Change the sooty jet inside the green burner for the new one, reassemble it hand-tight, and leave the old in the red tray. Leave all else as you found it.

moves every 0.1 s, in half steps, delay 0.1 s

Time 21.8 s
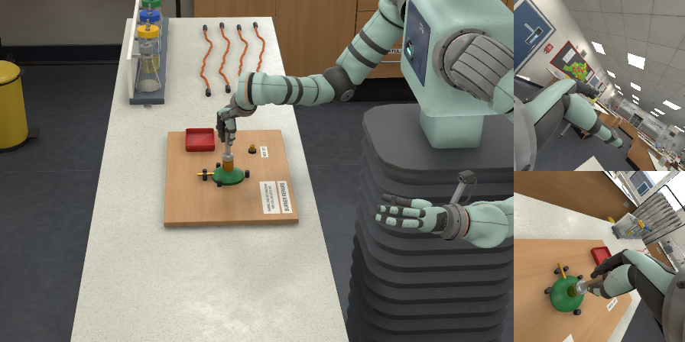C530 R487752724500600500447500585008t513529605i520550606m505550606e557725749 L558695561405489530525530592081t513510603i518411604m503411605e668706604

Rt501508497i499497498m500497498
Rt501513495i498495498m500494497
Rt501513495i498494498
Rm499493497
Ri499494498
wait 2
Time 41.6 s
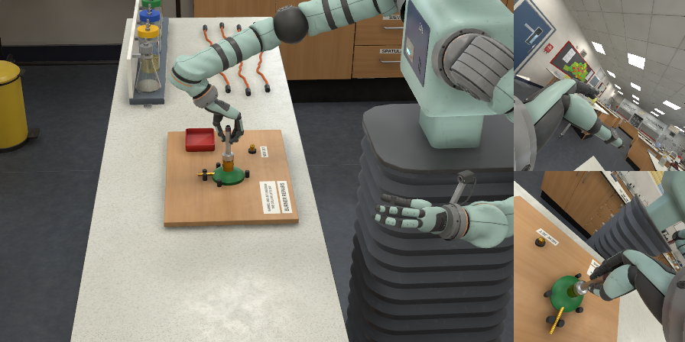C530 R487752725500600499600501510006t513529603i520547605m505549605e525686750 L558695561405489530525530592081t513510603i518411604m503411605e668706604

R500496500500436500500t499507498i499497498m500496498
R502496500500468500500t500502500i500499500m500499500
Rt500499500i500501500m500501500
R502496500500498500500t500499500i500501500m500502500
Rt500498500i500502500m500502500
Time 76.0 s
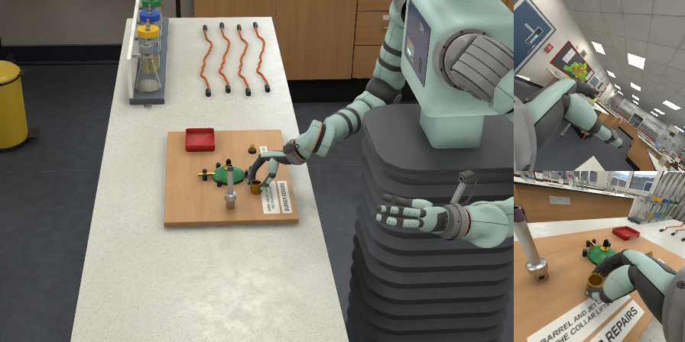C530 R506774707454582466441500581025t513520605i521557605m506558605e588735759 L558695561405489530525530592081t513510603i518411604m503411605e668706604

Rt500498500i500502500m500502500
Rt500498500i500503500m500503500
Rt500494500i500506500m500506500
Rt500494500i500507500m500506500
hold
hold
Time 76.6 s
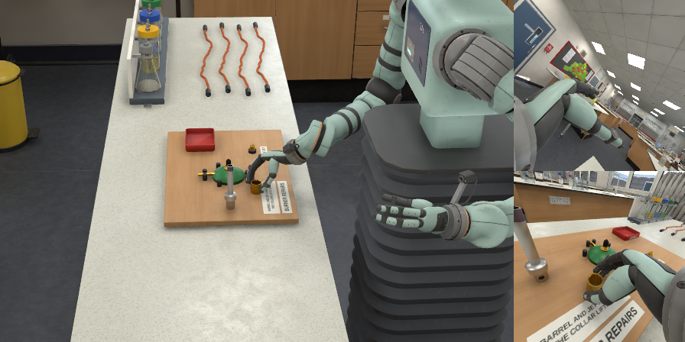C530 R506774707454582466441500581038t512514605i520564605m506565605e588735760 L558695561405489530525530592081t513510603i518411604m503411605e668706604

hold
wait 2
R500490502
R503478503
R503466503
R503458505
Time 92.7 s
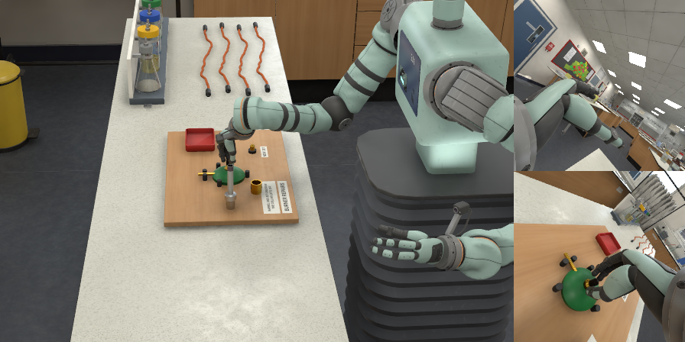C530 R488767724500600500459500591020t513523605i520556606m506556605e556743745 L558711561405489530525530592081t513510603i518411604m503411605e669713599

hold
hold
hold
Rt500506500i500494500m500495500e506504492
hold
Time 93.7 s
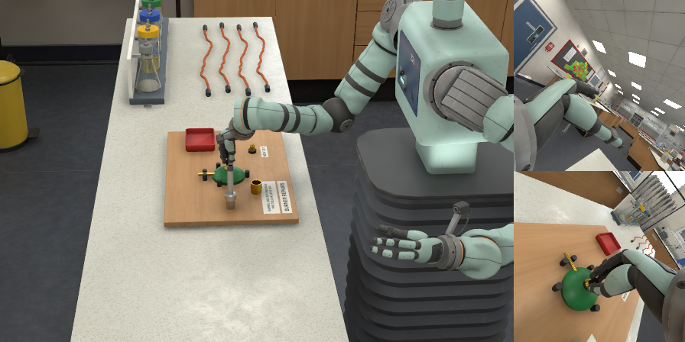C530 R488767724500600500459500591007t513530605i521549606m506550606e557744743 L558711561405489530526530592081t513510603i518411604m503411605e669713599

Rt501508496i499494497m499495497
Rt501511496i498492498m499493497
Rt501509497i498494499
R500496502m500494498
Rt501507497i499495498m500496498
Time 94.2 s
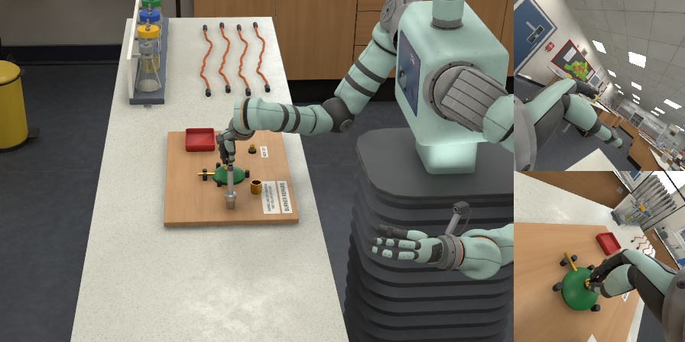C530 R488767724500600500459500591005t513531604i520548606m505549605e557744743 L558711561405489530526530592081t513510603i518411604m503411605e669713599

hold
hold
Rt501508498
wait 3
R500496502500486500500e504502516
R500496502500462500500
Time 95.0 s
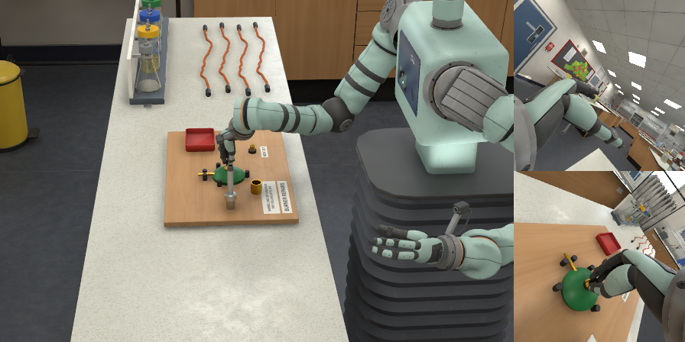C530 R488767724500600500458500591005t513531605i520548605m505549605e557744745 L558711561405489530526530592081t513510603i518411604m503411605e669713599

R501496504499436502500
R501496504498414500500
R503496503500402498500t500510496m500495498
R503496503500398498500t500511496i499495498e482424634
R503498503498398499500t500511496i499494498
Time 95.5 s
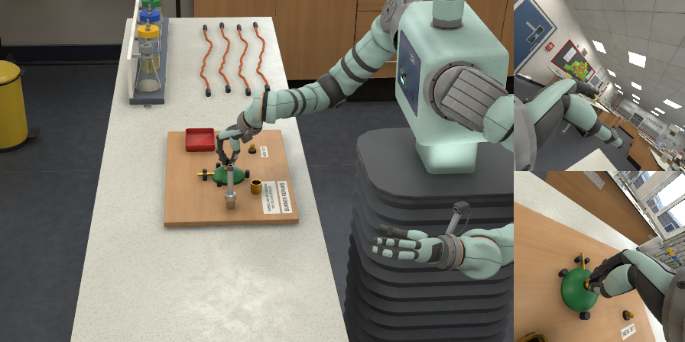C530 R488767724500600501408499539005t513531604i520548605m505549605e553732778 L558711561405489530526530592081t513510603i518411604m503411605e669713599

R501496504498398499500
R500496502498398499500
R500498502498398499500m500494498
R500498502498398499500
R500498502500400498500
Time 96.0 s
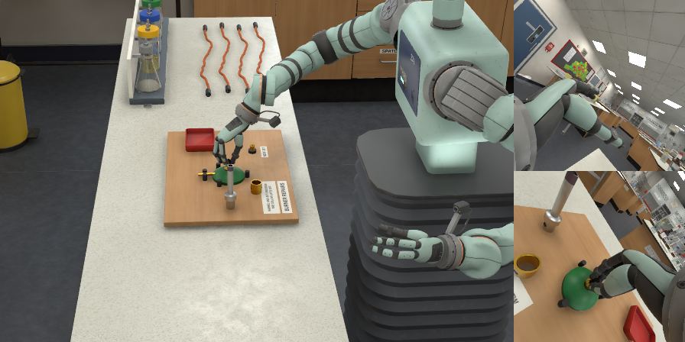C530 R488768725501600501417501445004t512532604i521547605m505550605e550712796 L558711561405489530526530592081t513510603i518411604m503411605e669713599

R499496502500400500500
R497496503498400500500
R498496500498400499500
R498496500498398499500
R498496499498398500500
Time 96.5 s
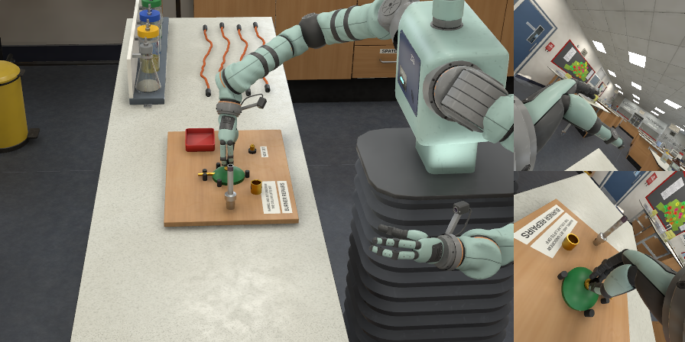C530 R488767725500600501497501400004t512531604i521547605m506550606e540707789 L558711561405489530525530592081t513510603i518411604m503411605e669714599

R500496498500398500500
R500496498502398500500
R500496498502398500500
R501496498502398500500
R501496498502398500500
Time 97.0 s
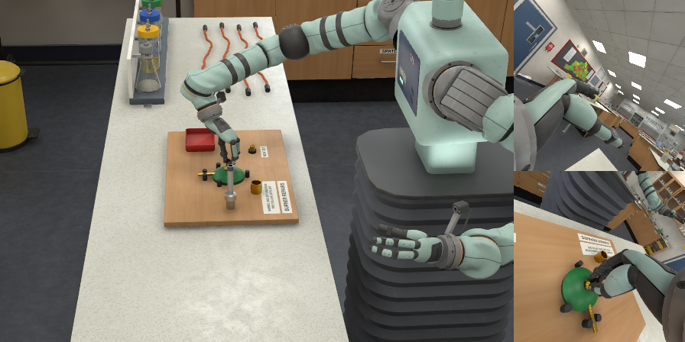C530 R487767725500600499581499442004t512531604i521547605m506549606e527705767 L558711561405489530525530592081t513510603i518411604m503411605e669714599

R502496500502398501500
R502496500502398501500e481486439
R502496500502408501500
R502496501502424500500
R502496501502448500500t501506498i499498499m500497498
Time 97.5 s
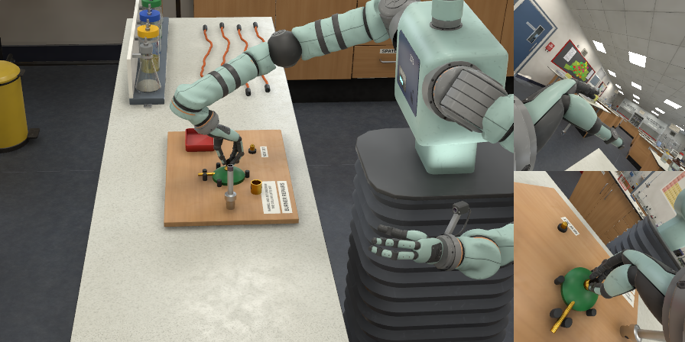C530 R487767724500600499596500529004t512531604i521546605m506549606e522703753 L558711561405489530525530592081t513510603i518411604m503411605e669714599

R502496501502476501500t500501500i500501500m500501500
Rt500499500
Rt500499500i500501500m500502500
Rt500498500i500502500m500502500
Rt500498500i500503500m500503500
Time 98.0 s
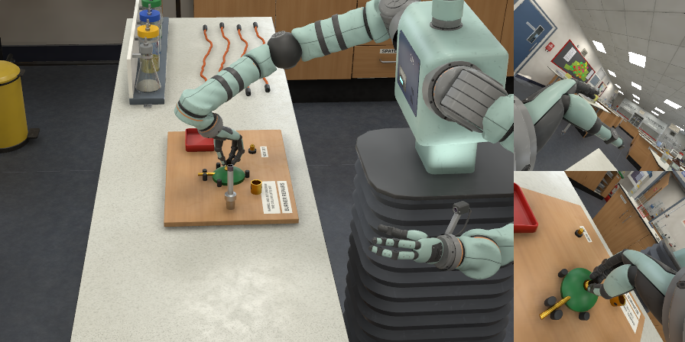C530 R487767724500600501590500544008t513528605i521548605m506551606e522703753 L558711561405489530526530592081t513510603i518411604m503411605e669713599

Rt500497499i500503500m500503500
Rt500498500i500503500
Rt500499500i500503500m500501500
hold
Ri499501500m500499500
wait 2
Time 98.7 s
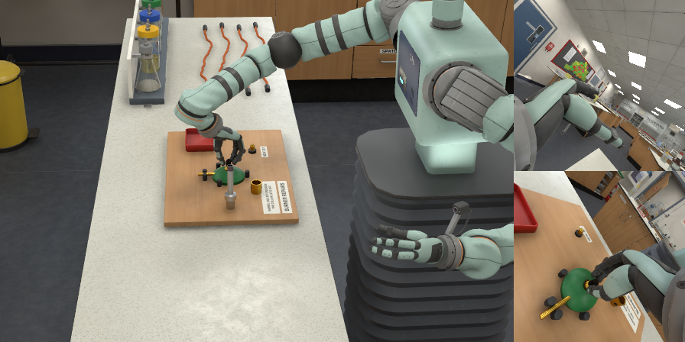C530 R487767724500600501590500544015t512526604i520553605m506553606e522703753 L558711561405489530526530592081t513510603i518411604m503411605e669714599

R500498502498526500500t500497500i500503500m500503500
R500498502498554500500
R500496502500576500500
R501496504500594500500
R503498505500600500500
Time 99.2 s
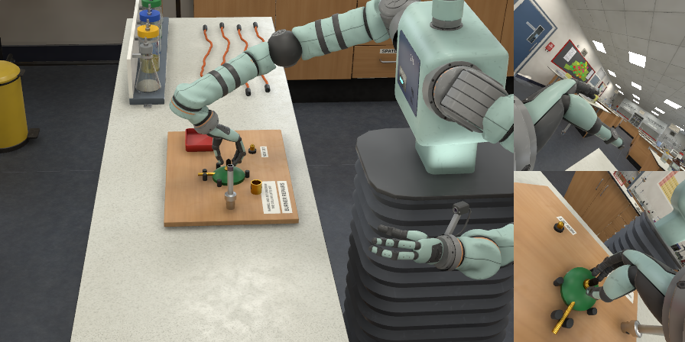C530 R487767724500600501599500490020t512523605i520556605m506556606e523703758 L558711561405489530526530592081t513510603i518411604m503411605e669714599

R503498503498600500500
R503498503498600500500
R503496503498600500500e541508589
R502496501498600500500
R502498501498602500500
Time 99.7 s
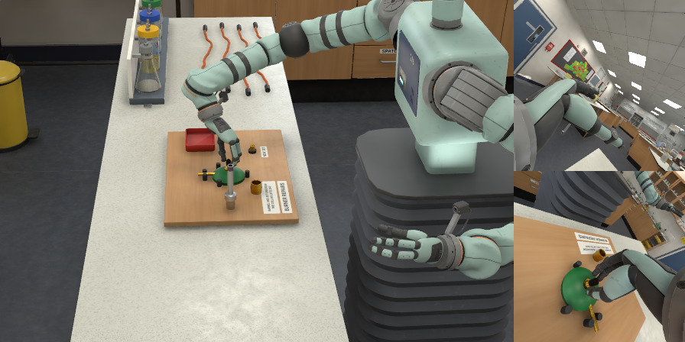C530 R487767725501600501548500412021t512523605i520556605m506556606e533706780 L558711561405489530526530592081t513510603i518411604m503411605e669714599

R503498503498602500500
R502496501499600502500
R504498501500600502500
R504498501500600500500
R506496499498598500500
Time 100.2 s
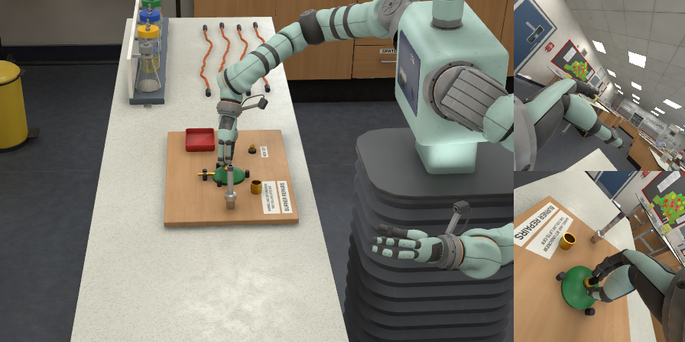C530 R488767725501600502462502407021t512523605i520556605m506556606e543704794 L558711561405489530526530592081t513510603i518411604m503411605e669714599

R505498497498596500500
R501496496499596502500
R500496498500600502500
R498496500500604502500
R498498500500604502500
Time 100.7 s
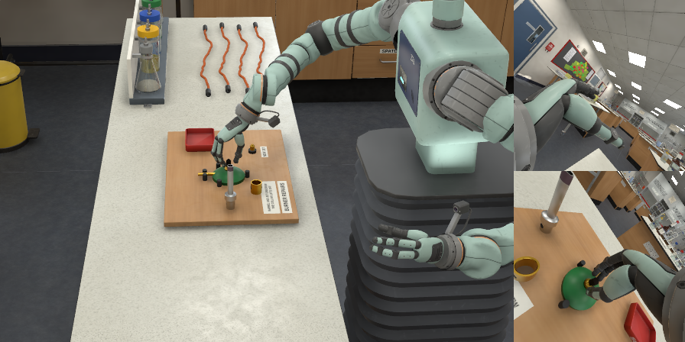C530 R488767725501600499403501476021t512523605i520556605m506556606e549712795 L558711561405489530525530592081t513510603i518411604m503411605e669714599

R500498500502602501500
R500498498504602501500
R500498498504602499500
R500496498502598500500t500503500i500498500m500497500e523582360
R501498498502584501500t500506500i500495500m500494500e541576348
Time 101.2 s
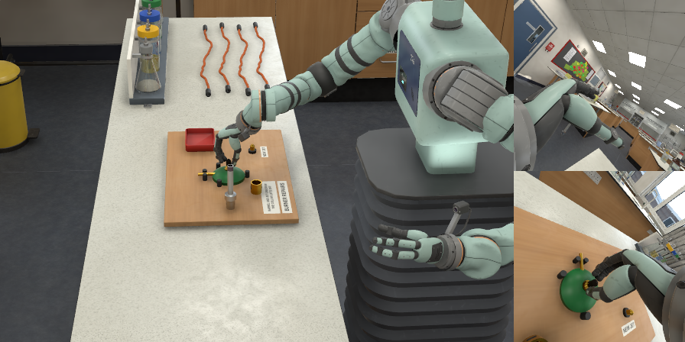C530 R487767724499600498432501574020t512523605i520556605m506556606e550736764 L558711561405489530525530592081t513510603i518411604m503411605e669714599

R504500499504566499500i500495500e543552358
R506502501503538497500t500505500i500495500m500494500
Rt500505500i500495500m500494500
R502500501502502500500t500505500i500495500m500499499
Rt500500499i500494500
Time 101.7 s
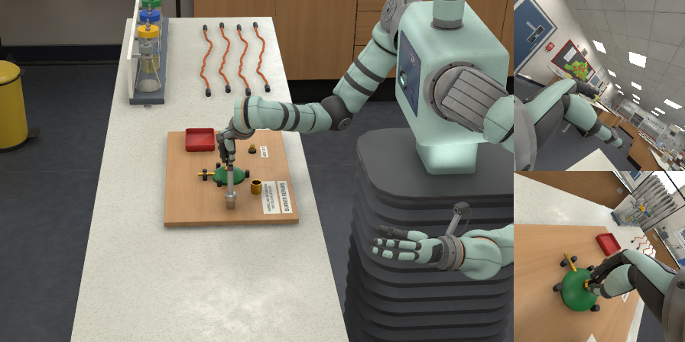C530 R488767724500600500459500591007t513529605i520549606m506549606e556743745 L558711561405489530525530592081t513510603i518411604m503411605e669714599

Rt500504498i499498499m499496498
R500500502500496500500t501508497i499498498m499493498
R500498502500476500500t501509497i499497498
R502498501500452500500t501509498e497492571
R501498504500426500500
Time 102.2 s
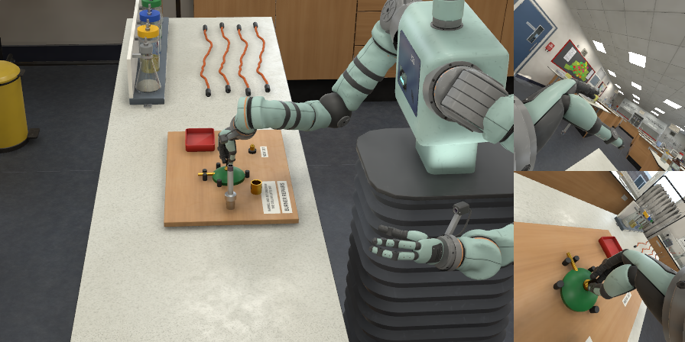C530 R488767724499600501443499582005t513530604i520548605m505548606e555742753 L558711560405489530526530592081t513510603i518411604m503411605e669713599

R501498504500408498500t500510498i499496499m500494498
R501500504500400498500t500511496
R501500504498398499500t499511496i499495498
R501500504498398499500m500494497
R500498502498398499500m500493497
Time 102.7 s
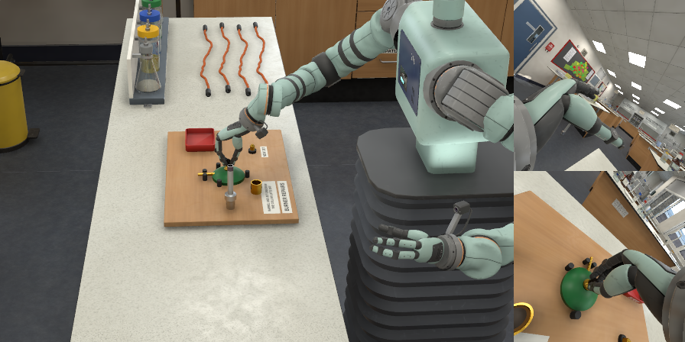C530 R488767724500600501400500503004t514531604i521547605m505548606e552725786 L558711561405489530526530592081t513510603i518411604m503411605e669713599

R500498502500398498500
R500500502500396498500
R501500504498396499500
R499500504498400499500
R497500505500402500500
